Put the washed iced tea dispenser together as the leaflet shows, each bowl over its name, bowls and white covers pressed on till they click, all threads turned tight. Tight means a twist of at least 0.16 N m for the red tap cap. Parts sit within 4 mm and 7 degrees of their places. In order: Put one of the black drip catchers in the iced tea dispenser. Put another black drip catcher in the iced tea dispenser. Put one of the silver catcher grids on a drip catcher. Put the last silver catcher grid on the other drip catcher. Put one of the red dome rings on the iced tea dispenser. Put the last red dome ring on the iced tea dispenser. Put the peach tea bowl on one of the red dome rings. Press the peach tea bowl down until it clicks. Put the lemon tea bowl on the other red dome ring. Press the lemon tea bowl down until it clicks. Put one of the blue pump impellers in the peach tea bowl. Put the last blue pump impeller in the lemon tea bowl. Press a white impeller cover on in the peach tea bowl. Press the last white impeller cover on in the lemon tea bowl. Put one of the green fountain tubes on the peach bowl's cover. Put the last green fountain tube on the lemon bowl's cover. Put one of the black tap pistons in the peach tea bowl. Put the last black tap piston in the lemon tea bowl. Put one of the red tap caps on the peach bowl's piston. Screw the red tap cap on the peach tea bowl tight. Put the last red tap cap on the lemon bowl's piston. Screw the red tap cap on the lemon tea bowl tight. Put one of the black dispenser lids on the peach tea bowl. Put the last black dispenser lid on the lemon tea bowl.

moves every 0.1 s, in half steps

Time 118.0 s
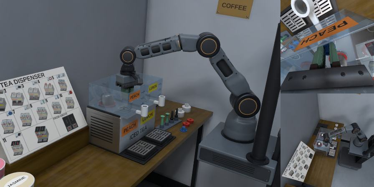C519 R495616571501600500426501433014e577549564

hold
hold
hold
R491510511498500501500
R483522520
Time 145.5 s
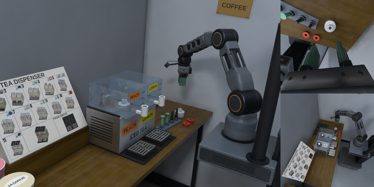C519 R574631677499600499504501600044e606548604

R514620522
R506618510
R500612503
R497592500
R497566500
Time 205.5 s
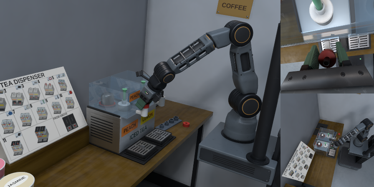C519 R511621563458587527553500584042e604535558

R499500483
R520500478
R531500474
R532500473
R525500487
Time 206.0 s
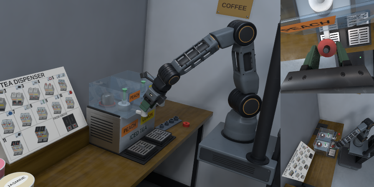C519 R517621558458587528554499584043e607534557

R518500503
R499500517
R480500522
R468500527
R468500527
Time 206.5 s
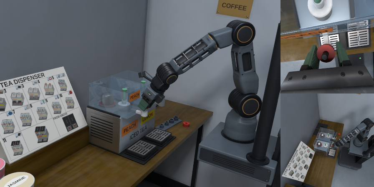C519 R514622561458587527553500585043e606534558

R472500513
R482500494
R500500482
R520500478
R531500474
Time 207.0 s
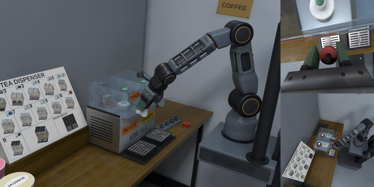C519 R513622560458587527554499584043e605535557

R532500473
R527500485
R517500501
R499500517
R479500525
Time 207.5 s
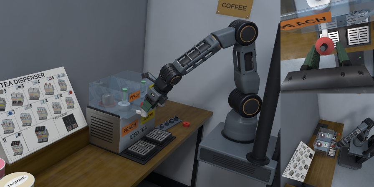C519 R517622559458587527553500585043e609534558

R468500527
R467500525
R473500512
R483500496
R501500483
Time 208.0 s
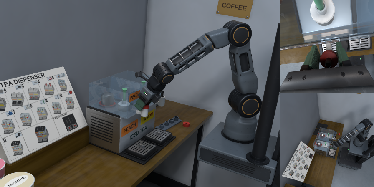C519 R510622562458587527554500584042e603535558

R520500478
R531500474
R532500473
R525500487
R517500501
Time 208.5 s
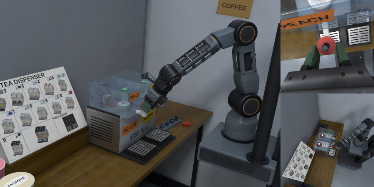C519 R517622558458586527554499584042e608534557

R500500516
R481500524
R468500527
R466500528
R478500521
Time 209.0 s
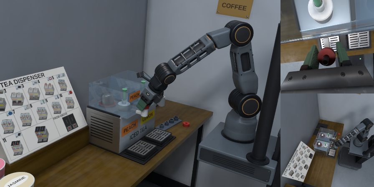C519 R512622562458587527553500585043e605535558

R492500512
hold
hold
R495500497
R493500488
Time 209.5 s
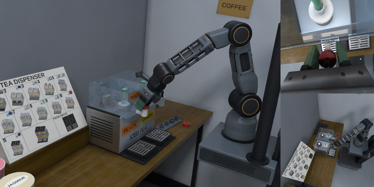C519 R511622563458587527554500584042e603535558

R505500481
R525500477
R534500472
R532500473
R524500491
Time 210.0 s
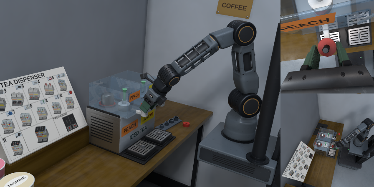C519 R517623558458587528554499584043e607534557

R515500506
R494500518
R477502522
R466502528
R468500524
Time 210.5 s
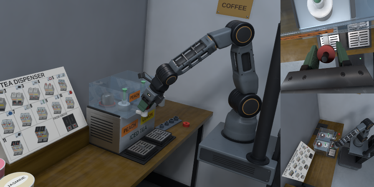C519 R514623561458587527553500585043e606534558

R475500511
R485500492
R505500481
R523500478
R532500473
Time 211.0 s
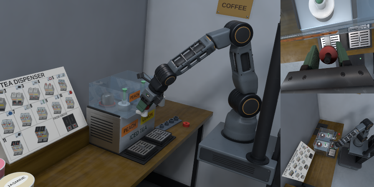C519 R514623560458587527554499584043e604535557

R532500473
R525500489
R515500506
R495500519
R477500522
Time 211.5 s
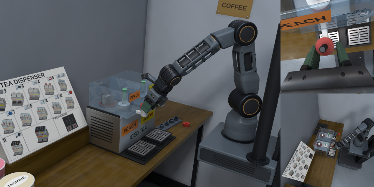C519 R517623560458587527553500585042e608534557

R466500528
R467500525
R475500511
R486500493
R506500479
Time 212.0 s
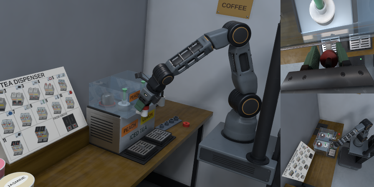C519 R510623562458587527554500584042e602535558

R522500476
R532500473
R531500474498496501500
R518500487498480501500
R506500500500464500500
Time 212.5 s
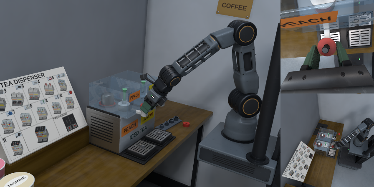C519 R517623559456586525549500587043e608534557

R492500509500452500500
R484500509500450500500
R487498506500460500500
R493498504500476500490
R495500504500488500500
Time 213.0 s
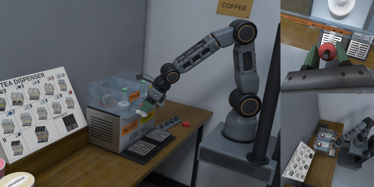C519 R514623560450586507514500599042e609534560

R498502501
R500500500
hold
hold
R500500500500502500492
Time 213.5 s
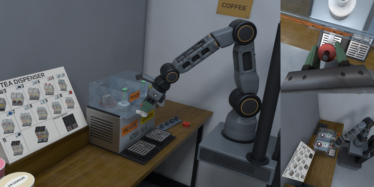C519 R514623560450587507513500599038e609534560

R500500500500512500500
R500500500500526500500
R501500502500544500500
R501500502500560500500
R501500502500570500500
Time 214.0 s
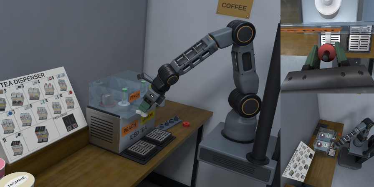C519 R514623560456587523545499589038e607534558

R501500502500574500500
R500500503500572500500
R501500502498566501500
R503500500500554500500
R504500499500544500500
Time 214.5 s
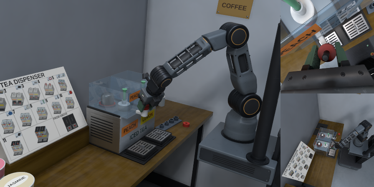C519 R514623561473586543584500554039e599537555

R502500499500526500500
hold
hold
R500500500500504500510
hold
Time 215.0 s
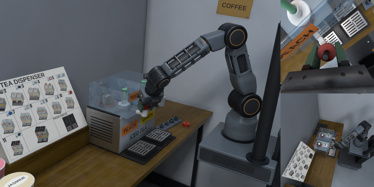C519 R515623561476586545588500547039e597537554

hold
hold
R501496502
R501480502
R500458500500500500510
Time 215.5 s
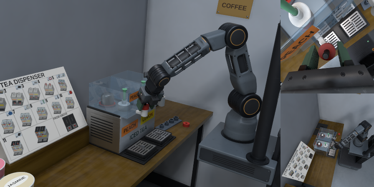C519 R515620561477586545589500546052e598537554

R500426500
R501400504
R510390515500494500500
R519398526500488500500
R533426543500486500500
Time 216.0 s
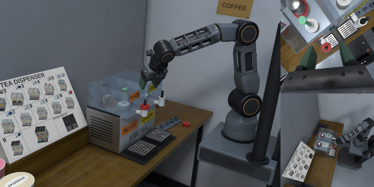C519 R518595564474586543586500551058e610533557

R547460560500486500500
R559496576500480500500
R568524587500476500500
R572542589500474500500
R570550587502472499500
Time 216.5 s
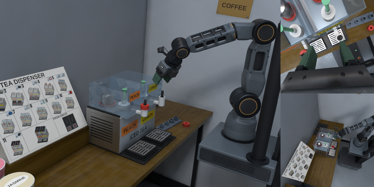C519 R534599586466587536573500568058e630532560

R567552583502470499500
R563548578500472500500
R558542569500476500500
R550538560502478499500
R542534553502480499500
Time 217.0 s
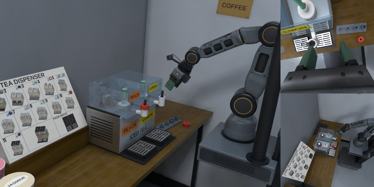C519 R548610602459587528557500582058e638533555

R538530552500480500500
R538530549500482500500
R537528544502482499500
R537528544502482499500
R538530549502482499500
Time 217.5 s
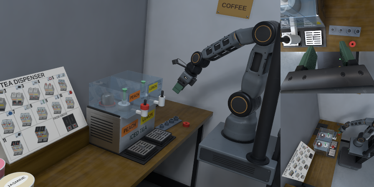C519 R558617615454587521542501591058e633532553

R541532552502482499500
R546536555502480499500
R550546560500478500500
R552556566500476500500
R552574566502474499500
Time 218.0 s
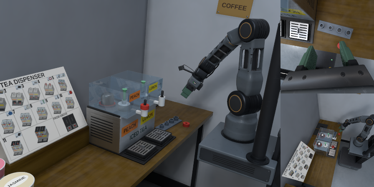C519 R571630632451586510522501598058e623532566

R550590560502474499500
R540606548502476499500
R530614535502480499500
R520614520502486499500
R511606509502492499500
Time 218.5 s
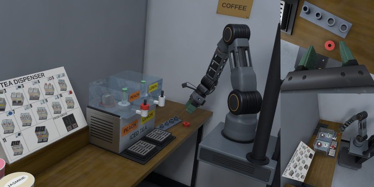C519 R580658642449586502505500600058e616541597

R503582503
R499556498
R499528498
hold
hold
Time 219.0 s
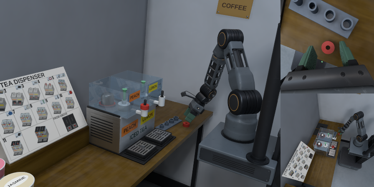C519 R580668642450586503504499600058e614549607

hold
R502522499
R502542499
R500544500
R500532500
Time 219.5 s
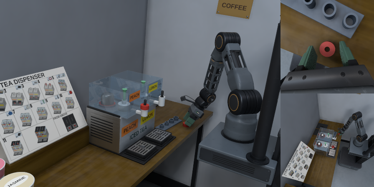C519 R580676642450586503504499600058e612553612

R500518497
R500508500
R500500500
R500498500500500500460
R500500500500500500460
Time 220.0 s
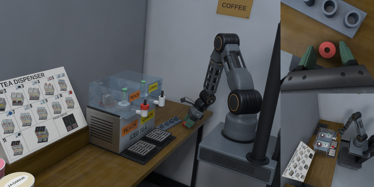C519 R580677642450586503504499600057e612554614

R500500500500500500460
R500500500500500500460
R500500500500500500460
R500500500500500500490
R500500500500500500490
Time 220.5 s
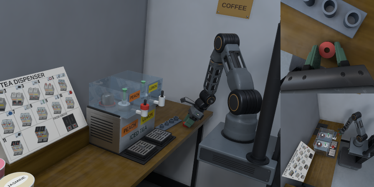C519 R580677642450586503504499600037e612555614

R500500500500500500490
hold
hold
hold
hold
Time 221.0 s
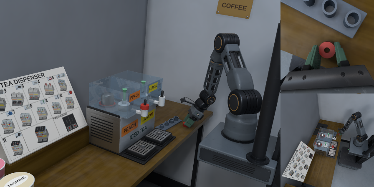C519 R580677642450586503504499600037e612555614

hold
R500482500
R500458500
R497426497500498500500
R492404491
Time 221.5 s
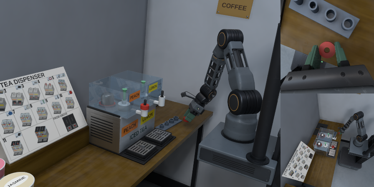C519 R580669642450586503504499600037e614549608

R483390483500496500500
R475386474
R466390463498494501500
R457396452498494501500
R447404443498494501500
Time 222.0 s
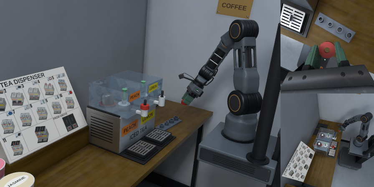C519 R572638632450586501500499600037e618535580

R440412435498494501500
R438418429500492500500
R434422427500492500500
R433424426498492501500
R433424426
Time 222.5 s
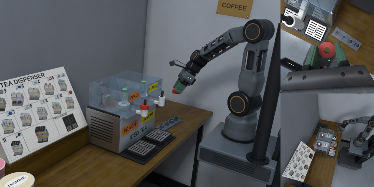C519 R555617614450587498494499600037e626532560

R433424426498494501500
R433428426498494501500
R438444432498494501500
R444462440
R460486458
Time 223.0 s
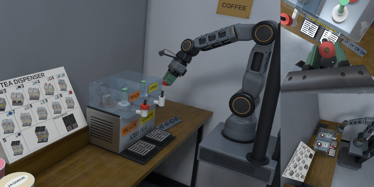C519 R540602596450587496491499600037e633532556

R475508474498498501500
R490512488
hold
hold
hold
